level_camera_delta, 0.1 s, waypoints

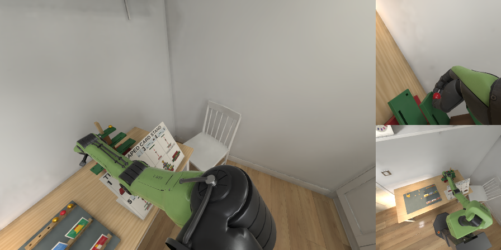R -540 565 447, -8 92 37, -97 -16 18, 13, tips 15 32 124, 24 60 126, 6 60 125, -10 43 56. Base. Head -60 39. Camera 736, 0 63 78, 100 0 0

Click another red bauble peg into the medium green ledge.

R509519496500500499488t504527489i498485494m499487494r500500500 B500500500 E500500
